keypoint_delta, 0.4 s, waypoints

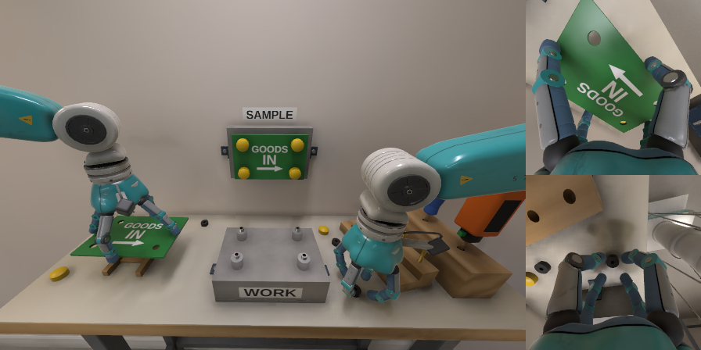R 177 316 209, 1 100 0, -83 0 -56, 34, tips 0 -23 123, 23 0 123, 0 24 123, -24 0 123. L -262 260 279, 1 100 1, -3 1 -100, 104, tips 0 60 124, 85 0 117, 0 -58 124, -87 0 116. Base. Head 0 25. Camera 347, 0 42 91, 100 0 0

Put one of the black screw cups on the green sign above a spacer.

R500499500504500503496500498i500500500m500500500r500500500 L579482494501500515497501485t500490501i493500503m500515501r505500503 B500500501 E500500
